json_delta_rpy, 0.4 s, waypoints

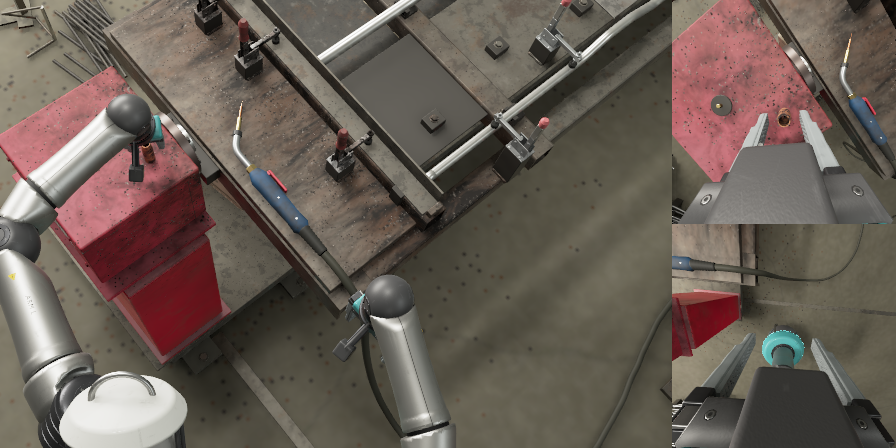R 441 33 1078, 0 0 -100, 0 -100 0, 80. L 370 579 1011, 14 22 -97, 86 -51 1, 44. Camera 122 -89 2372, 29 22 -93, 76 -64 9

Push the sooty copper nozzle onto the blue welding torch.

{"left": {"position": {"x": 0.0, "y": 0.1, "z": 0.0}, "rotation": {"roll": 0.0, "pitch": 0.0, "yaw": -0.1}, "grip": 0.01}}
